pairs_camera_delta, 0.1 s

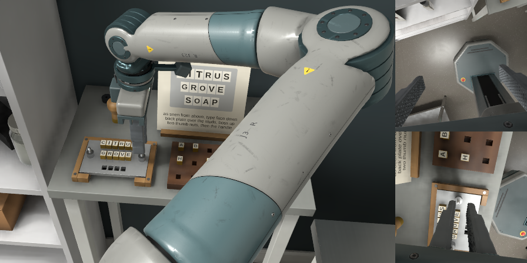R -119 24 851, -6 69 72, -5 72 -69, 19. L -445 -50 541, -5 70 72, 98 17 -9, 128. Camera 1611, 6 -69 -72

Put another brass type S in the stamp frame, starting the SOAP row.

R: position x=+57 y=+11 z=-11 rotation rx=-0.1 ry=-0.1 rz=+0.0 | L: position x=+1 y=+0 z=+0 rotation rx=+0.0 ry=-0.1 rz=-0.1
